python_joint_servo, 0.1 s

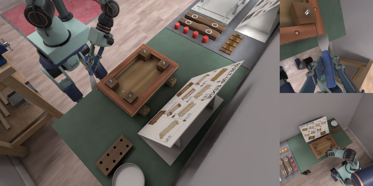R joints -47 20 -13 136 -36 57 63, 299 -1 119, 0 -68 -74, 0 -74 68, 25. Torso joints 389. Base. Camera 821 -193 706, -35 34 -87, 76 65 -5
arm.servo_j([-0.822, 0.355, -0.231, 2.373, -0.633, 0.988, 1.093])
arm.gripper.move(0.025)
torso.move(0.389)
base.move(0.000, 0.000, 0.000)

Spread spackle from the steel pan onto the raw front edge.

arm.servo_j([-0.844, 0.365, -0.212, 2.350, -0.618, 1.005, 1.104])
arm.gripper.move(0.000)
